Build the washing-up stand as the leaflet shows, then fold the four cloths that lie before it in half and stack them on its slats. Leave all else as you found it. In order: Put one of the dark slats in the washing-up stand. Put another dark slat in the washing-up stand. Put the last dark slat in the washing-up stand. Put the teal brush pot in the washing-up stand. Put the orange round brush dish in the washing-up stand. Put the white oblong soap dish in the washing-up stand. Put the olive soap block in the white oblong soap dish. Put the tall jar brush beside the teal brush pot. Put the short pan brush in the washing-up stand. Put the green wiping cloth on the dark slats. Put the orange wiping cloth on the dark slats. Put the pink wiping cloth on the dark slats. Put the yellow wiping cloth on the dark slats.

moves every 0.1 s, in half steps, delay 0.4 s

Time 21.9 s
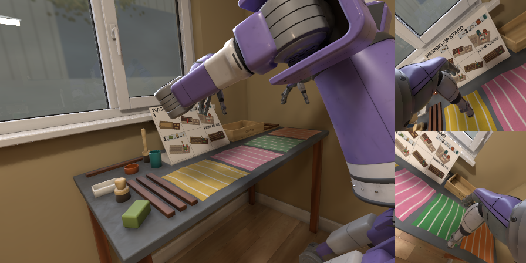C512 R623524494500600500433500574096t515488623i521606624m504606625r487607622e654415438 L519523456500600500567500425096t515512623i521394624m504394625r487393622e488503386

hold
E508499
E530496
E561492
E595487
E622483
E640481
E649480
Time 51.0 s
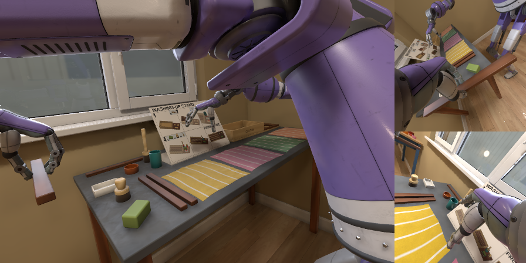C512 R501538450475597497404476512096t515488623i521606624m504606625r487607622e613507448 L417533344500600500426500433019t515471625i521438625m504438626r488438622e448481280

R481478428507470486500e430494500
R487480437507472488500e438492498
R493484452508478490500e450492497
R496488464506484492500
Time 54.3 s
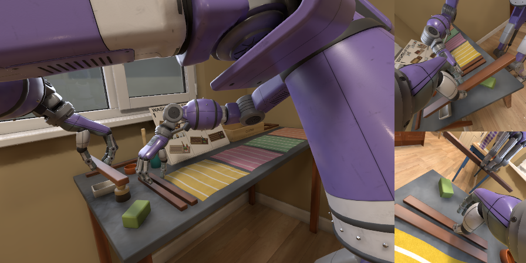C512 R462568397500600500425500434032t515523624i521570625m504570625r488571622e551522430 L437540368500600500426500433020t515472625i520437625m504437625r488438622e445486288

hold
hold
hold
R500502500
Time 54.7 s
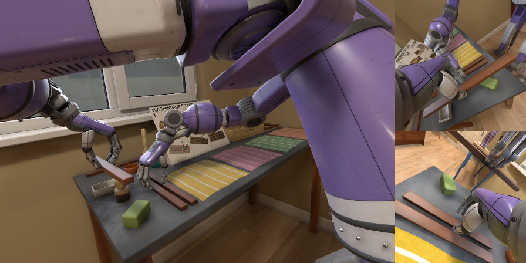C512 R462572397500600500425500434032t515523624i521570625m504570625r488571622e551524429 L438541370500600500426500433020t515472625i520437625m504437625r488438622e445487289

R500504500
R500506500
R500508498
R500508498
R500508498
R500510498
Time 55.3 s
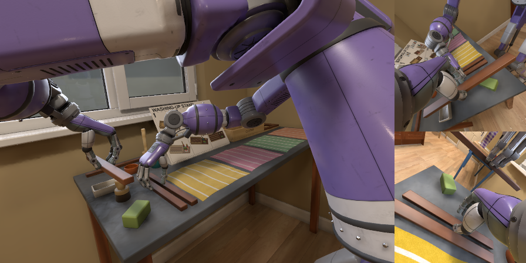C512 R462573397500600500425500434032t515523624i521570625m504570625r488571622e551524429 L438541370500600500426500433020t515472625i520437625m504437625r488438622e445487289

R497508497500502500500
R495506495
R494506493
R495508495 Lt499487497r500502499
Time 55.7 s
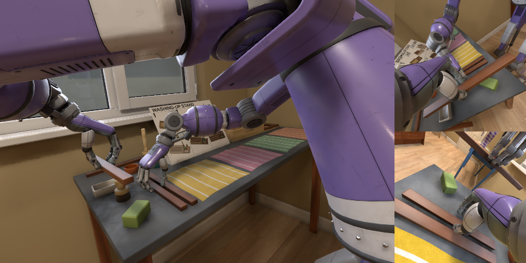C512 R462575397500600500425500434032t515523624i521570625m504570625r488571622e551524428 L438541370500600500426500433020t515472625i520437625m504437625r488438622e445487289

R495508495t500503500
R497510497t500505500
R497512497t500507500
Rt500508499
